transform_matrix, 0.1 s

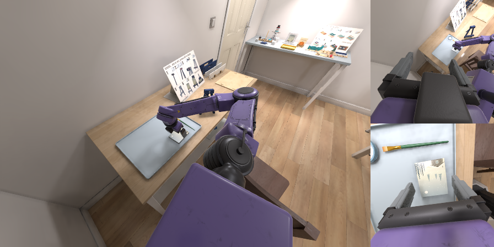R 361 -443 63, -3 -33 -94, -100 10 0, 94. L 400 41 789, 44 -61 -65, -89 -39 -23, 94. Base. Head -60 48. Camera 90 -68 650, 33 -57 -75, -86 -50 0
right matrix: -0.090 -0.995 -0.033 0.361 -0.941 0.096 -0.326 -0.443 0.327 0.002 -0.945 0.063; gripper: 0.094
left matrix: 0.114 -0.889 0.443 0.400 -0.685 -0.393 -0.613 0.041 0.720 -0.233 -0.654 0.789; gripper: 0.094
base: 0.000 0.000 0.000
head: -1.044 0.843

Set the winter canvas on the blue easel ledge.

right matrix: -0.112 -0.993 -0.033 0.363 -0.948 0.117 -0.294 -0.436 0.296 -0.002 -0.955 0.061
left matrix: 0.114 -0.890 0.442 0.399 -0.685 -0.393 -0.613 0.041 0.719 -0.233 -0.654 0.789
